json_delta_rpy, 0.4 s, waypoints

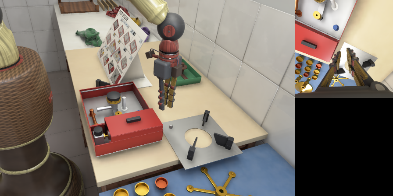R 665 -263 121, 2 -3 -100, 76 65 0, 21. Base. Camera 473 -925 632, 15 80 -58, 99 -15 5

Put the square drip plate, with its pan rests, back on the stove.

{"arm": {"position": {"x": 33.0, "y": -9.0, "z": -44.0}, "rotation": {"roll": -0.6, "pitch": -0.5, "yaw": 16.8}}, "base": {"forward": 0.3, "left": 0.1, "turn_left": 0.0}}
